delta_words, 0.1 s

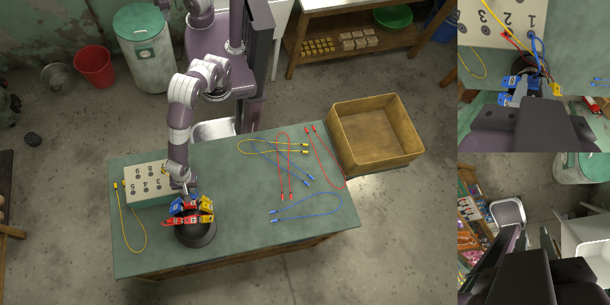R -304 1197 1286, 0 100 0, -20 0 98, 26. L -156 1227 386, 4 100 -7, 99 -3 12, 26. Base. Camera 1446, 1 91 41, 100 -1 0

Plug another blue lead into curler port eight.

R right 0 L left 1 up 6 away 3 tipaway 0 B500500500
